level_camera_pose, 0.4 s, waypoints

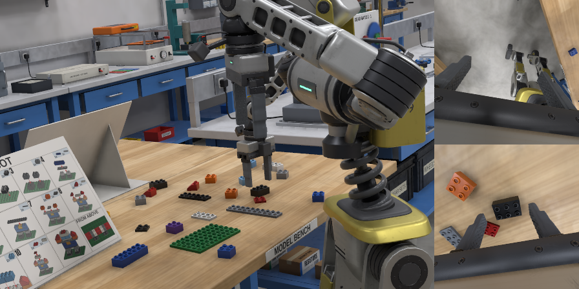R 71 582 2003, 0 100 0, 73 0 68, 70. L 36 248 1192, 0 100 0, -21 0 98, 110. Base. Camera 628, -2 23 97, 100 8 0
R518646751500600500573500568070 L509562548500600500479500598110 B500500500

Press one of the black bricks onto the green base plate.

R518651751500600500573500568062
